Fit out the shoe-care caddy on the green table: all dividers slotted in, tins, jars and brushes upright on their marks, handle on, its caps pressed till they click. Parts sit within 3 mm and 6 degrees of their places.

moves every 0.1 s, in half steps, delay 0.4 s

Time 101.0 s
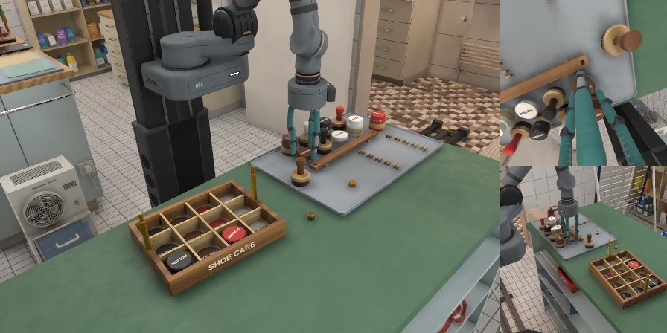C532 R532638495500600500452500412052e517509510

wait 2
R500478500500500500504
R500450500
R500420500
R498400499
R491394487
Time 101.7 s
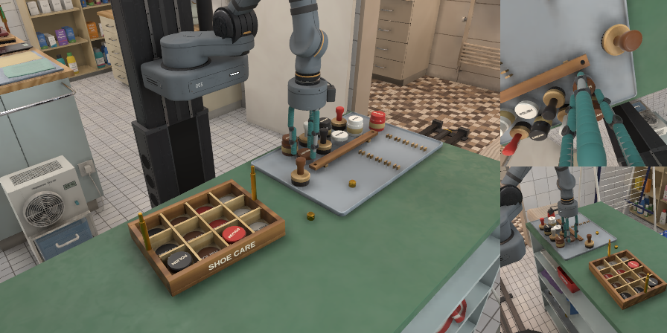C532 R532638495500600500452500412050e517509510

R481400471500504500500
R465422445502512501500
R451446423502522501500
R444466410502528501500
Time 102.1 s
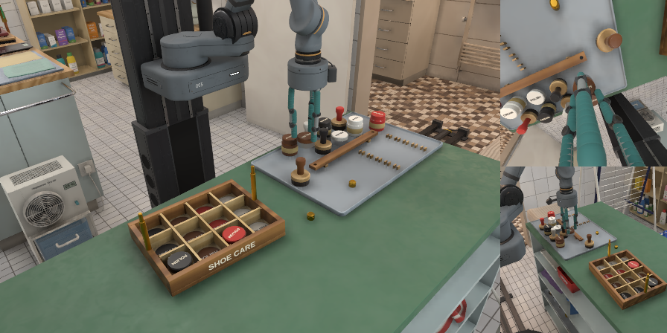C532 R532622495500600500452500412049e509499519

R439480406500528500500
R437492405499528502500
R437498405499530502500
R437500405499530502500
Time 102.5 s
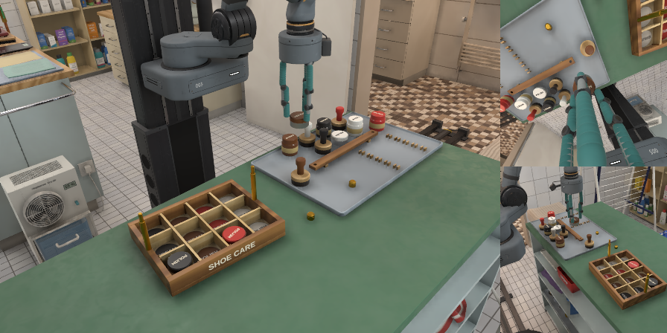C532 R525604484500600500445500417049e497494521

R438500403498530499500
R439502406498530499500
R438502408497528501500
R439500406497528501500
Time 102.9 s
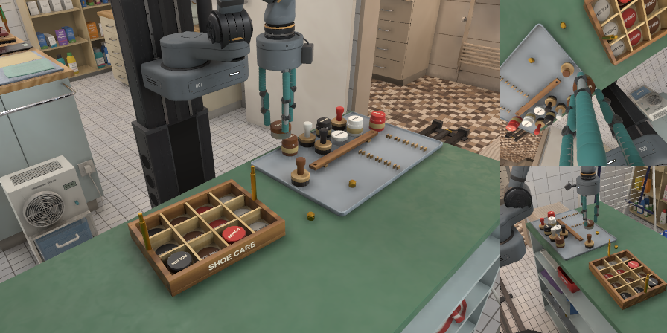C532 R510601460500600501426500433049e490496504

R439500406498530499500
R437504405498530499500
R437510405498528499500
R441518407497528501500
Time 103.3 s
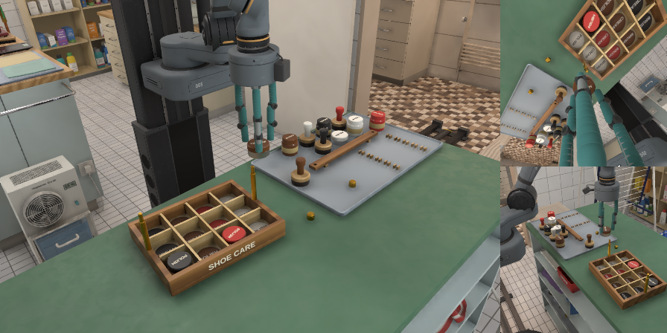C532 R496602440500600501413500451049e484501488

R444530410497528501500
R450550420498522499500e471562432
R456570434498516499500
R475580461
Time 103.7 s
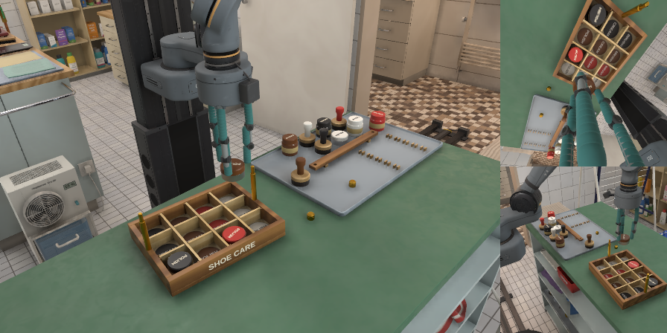C532 R484603421500600501405501470049e478506475

R491580482
R502560496
R504538502497500501500
R503518504
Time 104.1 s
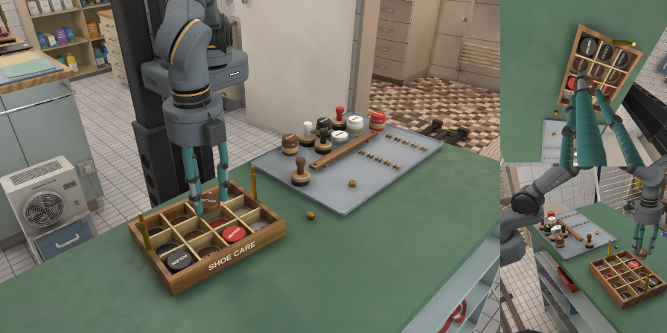C532 R472616403500600502401500488049e470523456

hold
hold
hold
hold
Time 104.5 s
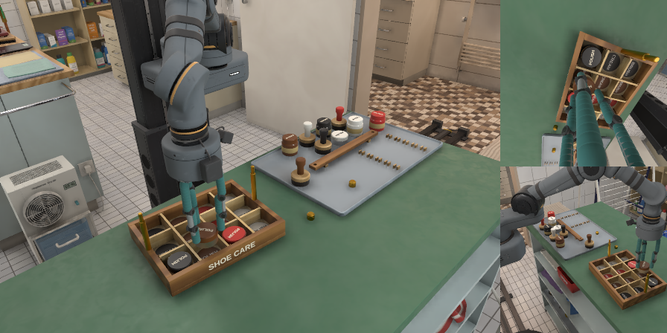C532 R471627402500600500401500488049e470527454

R500514500
R500526500
R500532500
R501530503
R502522501
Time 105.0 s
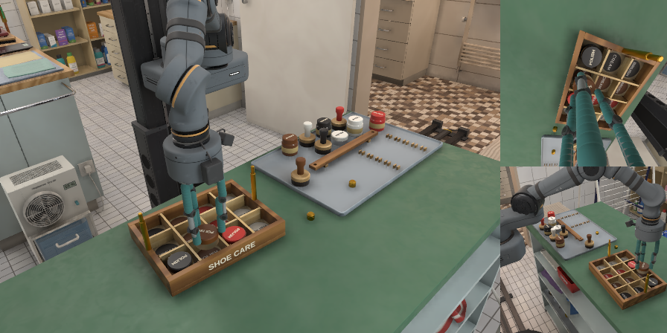C532 R472627402500600500401500488049e470527454

R500514500
hold
hold
hold
